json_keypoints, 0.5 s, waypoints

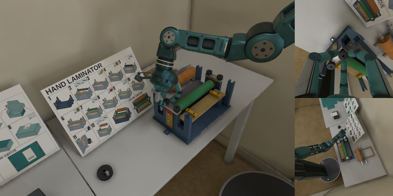R 528 188 158, 1 -15 -99, 9 -98 15, 29, tips 0 -24 152, 19 11 152, -19 11 151. Base. Camera 162 664 695, 53 -53 -66, -75 -66 -7
{"arm": {"points": [527.0, 206.7, 276.9, 526.2, 212.4, 154.6, 530.4, 164.5, 162.0], "thumb": [0.0, -24.2, 151.8], "index": [19.0, 10.9, 151.9], "middle": [-19.0, 10.9, 151.3]}, "base": [0.0, 0.0, 0.000]}

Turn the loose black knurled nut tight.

{"arm": {"points": [514.6, 195.2, 276.8, 507.3, 197.0, 154.3, 555.3, 182.3, 161.8], "thumb": [0.0, -23.5, 151.6], "index": [21.0, 12.0, 151.9], "middle": [-20.0, 12.0, 151.3]}}
